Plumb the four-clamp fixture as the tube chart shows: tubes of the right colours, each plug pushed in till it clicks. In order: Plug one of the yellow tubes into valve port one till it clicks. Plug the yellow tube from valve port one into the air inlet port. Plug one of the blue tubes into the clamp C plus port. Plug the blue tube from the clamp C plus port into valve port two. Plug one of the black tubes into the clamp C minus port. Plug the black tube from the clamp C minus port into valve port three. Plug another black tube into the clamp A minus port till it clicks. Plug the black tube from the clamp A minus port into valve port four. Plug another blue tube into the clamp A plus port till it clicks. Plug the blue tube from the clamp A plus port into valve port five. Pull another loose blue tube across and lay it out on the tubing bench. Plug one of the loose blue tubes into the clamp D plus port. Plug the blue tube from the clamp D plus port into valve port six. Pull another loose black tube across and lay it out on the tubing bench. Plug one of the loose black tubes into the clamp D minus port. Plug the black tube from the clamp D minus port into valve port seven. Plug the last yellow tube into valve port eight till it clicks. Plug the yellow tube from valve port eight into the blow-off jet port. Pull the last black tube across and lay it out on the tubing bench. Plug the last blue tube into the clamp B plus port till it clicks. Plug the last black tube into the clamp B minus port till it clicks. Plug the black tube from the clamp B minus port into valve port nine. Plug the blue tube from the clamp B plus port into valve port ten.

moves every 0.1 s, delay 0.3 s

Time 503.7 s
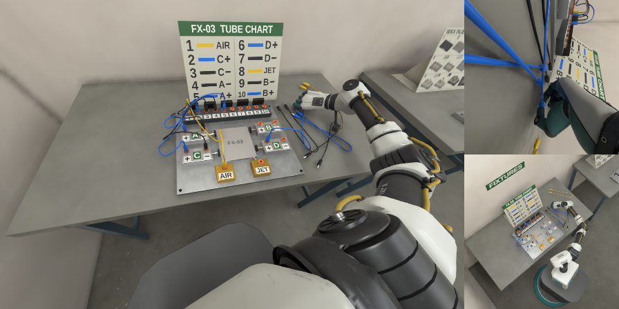C557 R593613404500562579400500500001t518534606i518558607m507544570r490540563l479539556e607566290 E473548

Rm500500497l500500498
hold
Rm500500497r500501498l500501498
hold
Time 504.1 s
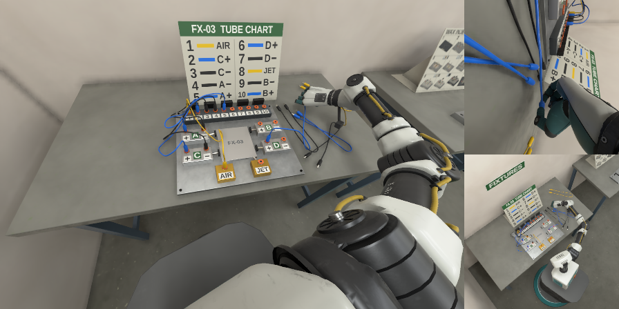C557 R593610404500562579400500500002t518534606i518558608m507544566r490540559l479540553e607565290 E473548

hold
R500497498m500501499r500501499l500501499
hold
hold
hold
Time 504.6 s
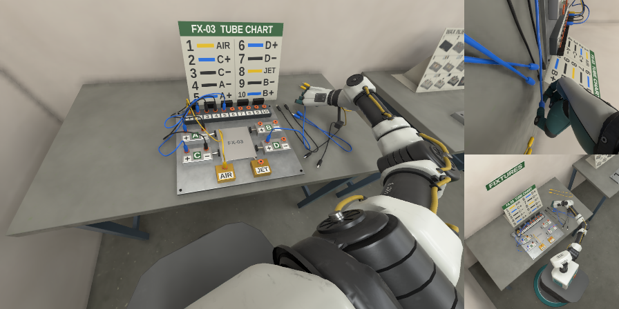C557 R593609404500562579400500500002t518534606i518558608m507544563r490542557l478541551e608565290 E473548

R500488498501499499500
R500476497501497498500
R500462498501495500500
R500453498500495503500
R501448498501495505500
